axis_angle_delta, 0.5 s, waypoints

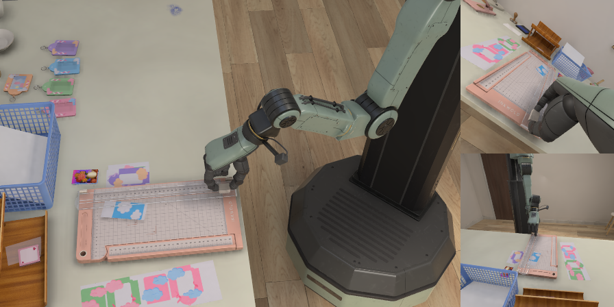R 560 -214 39, 1 0 -100, 72 -70 0, 11, tips 19 36 148, 20 79 150, 8 53 83, -13 49 73. Camera 1242 338 1173, -51 -40 -76, -63 78 1

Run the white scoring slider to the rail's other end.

position: 3.8 -3.6 0.0; rotation: -0.80 -0.59 0.00 2.2; gripper: 1.3; thumb: 0.0 -0.2 0.0; index: 0.0 0.1 0.0; middle: 0.0 0.0 0.1; ring: 0.0 0.0 0.0
